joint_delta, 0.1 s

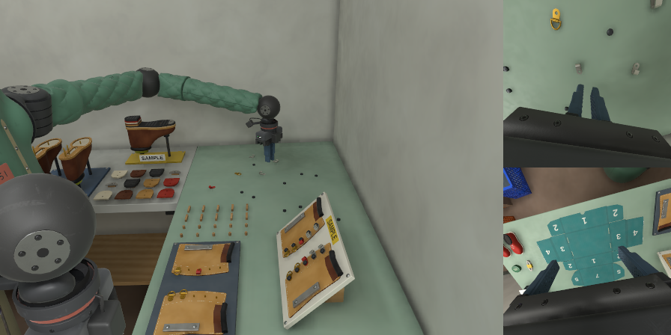R joints 6 105 1 122 106 -87 31, 548 -539 324, 0 0 -100, 0 100 0, 110. L joints 78 71 -88 89 86 -81 -22, 763 617 68, 0 0 -100, 65 76 -1, 15. Torso joints 635. Base. Camera 734 -809 707, -3 90 -43, 100 1 -4

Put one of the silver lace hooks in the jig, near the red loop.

R501500500500500500500500 L492493513425504503476500 B500500500
